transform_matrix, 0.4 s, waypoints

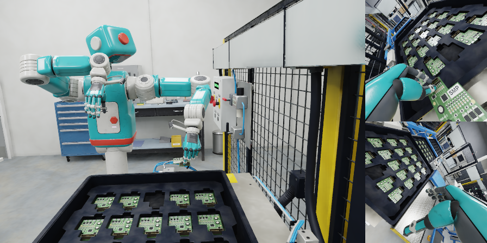R 297 48 269, 0 0 -100, 100 0 0, 63, tips 10 -8 81, 14 69 82, 3 70 83, -8 70 80, -19 69 68. L 304 296 105, -7 -23 -97, -100 -3 8, 0, tips 10 -25 83, 10 -38 83, 4 -29 43, -6 -27 39, -14 -27 35. Camera 1040 283 389, -98 1 -21, 2 100 -3
right matrix: 0.000 1.000 -0.003 0.297 1.000 0.000 -0.002 0.048 -0.002 -0.003 -1.000 0.269; gripper: 0.063; thumb: 0.010 -0.008 0.081; index: 0.014 0.069 0.082; middle: 0.003 0.070 0.083; ring: -0.008 0.070 0.080; little: -0.019 0.069 0.068
left matrix: 0.052 -0.996 -0.074 0.304 -0.973 -0.034 -0.227 0.296 0.223 0.084 -0.971 0.105; gripper: 0.000; thumb: 0.010 -0.025 0.083; index: 0.010 -0.038 0.083; middle: 0.004 -0.029 0.043; ring: -0.006 -0.027 0.039; little: -0.014 -0.027 0.035

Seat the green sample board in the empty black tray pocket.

right matrix: 0.000 1.000 -0.004 0.297 1.000 0.000 -0.002 0.048 -0.002 -0.004 -1.000 0.269
left matrix: 0.104 -0.993 -0.055 0.406 -0.963 -0.087 -0.256 0.228 0.249 0.079 -0.965 0.086; thumb: 0.011 -0.035 0.079; index: 0.012 -0.028 0.079; middle: 0.004 -0.029 0.044; ring: -0.007 -0.026 0.040
